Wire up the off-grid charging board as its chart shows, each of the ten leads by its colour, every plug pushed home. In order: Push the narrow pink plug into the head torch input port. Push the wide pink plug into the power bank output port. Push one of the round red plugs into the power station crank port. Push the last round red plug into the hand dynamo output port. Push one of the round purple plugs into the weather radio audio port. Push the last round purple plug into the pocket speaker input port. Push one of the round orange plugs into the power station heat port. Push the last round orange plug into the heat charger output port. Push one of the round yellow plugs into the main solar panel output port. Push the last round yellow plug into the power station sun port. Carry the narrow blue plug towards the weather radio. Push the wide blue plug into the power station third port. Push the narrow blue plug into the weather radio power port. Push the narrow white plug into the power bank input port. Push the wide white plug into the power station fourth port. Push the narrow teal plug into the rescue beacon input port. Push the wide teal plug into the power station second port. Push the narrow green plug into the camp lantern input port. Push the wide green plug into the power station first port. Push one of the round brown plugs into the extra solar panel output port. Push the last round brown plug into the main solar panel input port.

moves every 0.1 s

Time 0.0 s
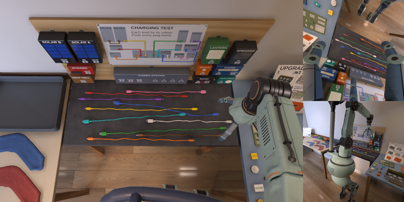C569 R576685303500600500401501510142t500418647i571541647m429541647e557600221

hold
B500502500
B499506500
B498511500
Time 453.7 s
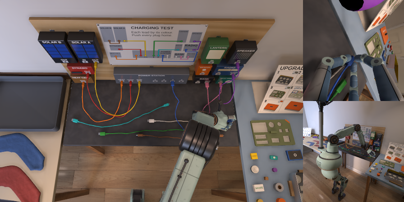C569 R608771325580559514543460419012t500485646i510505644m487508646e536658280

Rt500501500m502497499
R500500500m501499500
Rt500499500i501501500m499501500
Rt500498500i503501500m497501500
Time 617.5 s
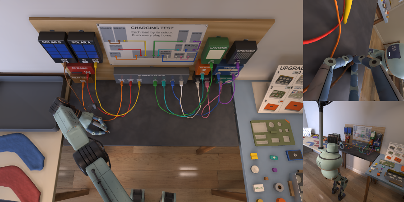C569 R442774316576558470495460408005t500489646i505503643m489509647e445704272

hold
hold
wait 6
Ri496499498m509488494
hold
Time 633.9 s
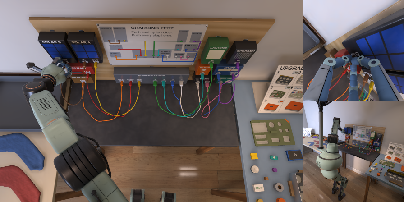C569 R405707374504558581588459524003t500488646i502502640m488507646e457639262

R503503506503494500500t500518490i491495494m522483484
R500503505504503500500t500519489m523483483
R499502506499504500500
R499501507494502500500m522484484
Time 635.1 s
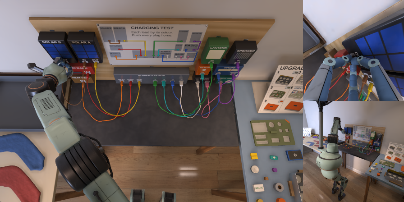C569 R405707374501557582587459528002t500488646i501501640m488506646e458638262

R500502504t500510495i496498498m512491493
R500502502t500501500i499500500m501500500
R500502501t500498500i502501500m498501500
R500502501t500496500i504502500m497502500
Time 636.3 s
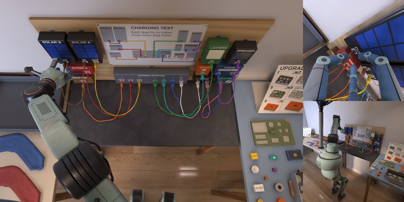C569 R406702366500557582587459528035t500474646i521512646m478513646e460631257

R518492467t500489500i511506500m490506500
R524501462499500500500
R523511462
R519515466499501500500m497502500
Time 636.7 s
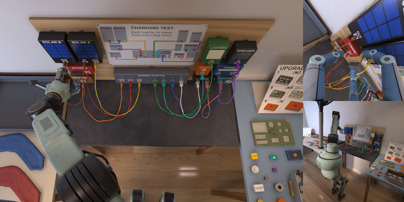C569 R415702351500558582587460529056t500463646i531518646m469518646e468619248

R512509474
R505500481
R501497488
R500498495499500500500
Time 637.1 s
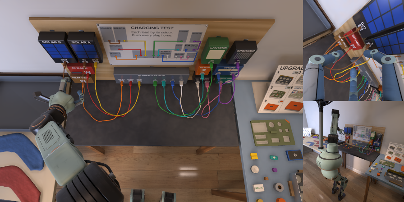C569 R418703342500558582587460528058t500463646i532518646m468519646e470615244

R500500498
hold
hold
hold
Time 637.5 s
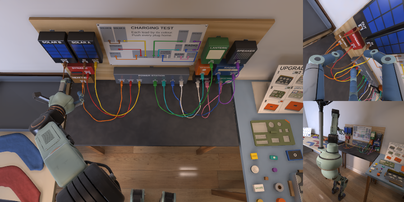C569 R418703341500559581587460529058t500463646i532518646m468519646e471615244

hold
hold
hold
hold
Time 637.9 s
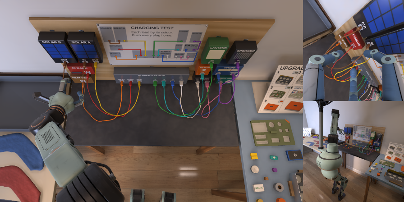C569 R418703341500559581587460529058t500463646i532518646m468519646e471615244

done
